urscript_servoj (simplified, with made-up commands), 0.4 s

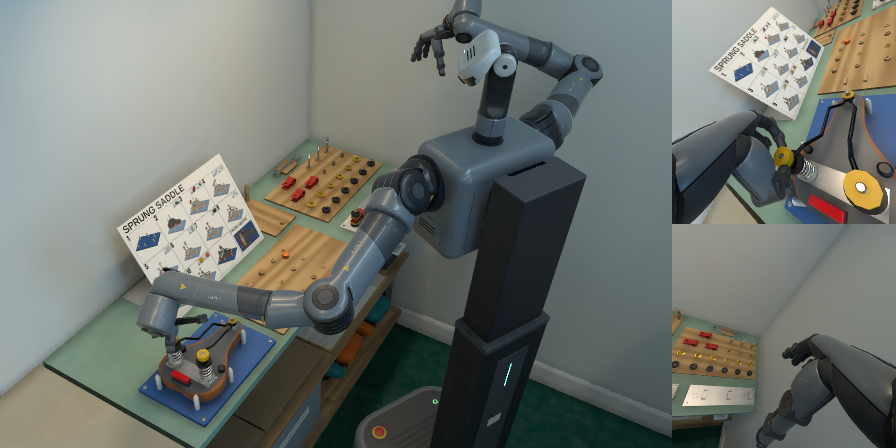R joints 60 87 -32 123 80 -85 53, 550 -254 501, 0 0 -100, 100 0 0, 96, tips 17 -13 122, 29 106 123, 6 107 125, -18 107 121. L joints -37 57 40 80 98 -66 -60, 251 706 133, -1 0 -100, -98 22 1, 9, tips 17 -29 107, 26 -65 108, 6 -44 67, -13 -40 59. Torso joints 759. Base. Camera -789 953 1287, 65 -44 -62, -54 -84 3
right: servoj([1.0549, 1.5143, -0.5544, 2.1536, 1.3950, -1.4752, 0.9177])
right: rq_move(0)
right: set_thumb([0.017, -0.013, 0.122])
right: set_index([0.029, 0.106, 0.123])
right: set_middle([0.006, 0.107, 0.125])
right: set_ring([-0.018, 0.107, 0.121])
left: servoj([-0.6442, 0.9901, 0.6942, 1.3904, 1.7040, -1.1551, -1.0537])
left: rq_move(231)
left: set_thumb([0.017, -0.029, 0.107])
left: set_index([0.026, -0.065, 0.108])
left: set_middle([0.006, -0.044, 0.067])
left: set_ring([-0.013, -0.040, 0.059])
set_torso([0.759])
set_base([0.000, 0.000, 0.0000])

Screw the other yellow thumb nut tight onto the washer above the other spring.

right: servoj([1.0571, 1.5121, -0.5557, 2.1526, 1.3940, -1.4775, 0.9179])
left: servoj([-0.1440, 1.1926, 0.3774, 0.8226, 1.7294, -1.7435, -1.9576])
left: rq_move(255)
left: set_thumb([0.018, -0.036, 0.105])
left: set_index([0.026, -0.058, 0.105])
left: set_middle([0.006, -0.045, 0.064])
left: set_ring([-0.013, -0.042, 0.057])
set_base([0.000, 0.000, 0.0001])
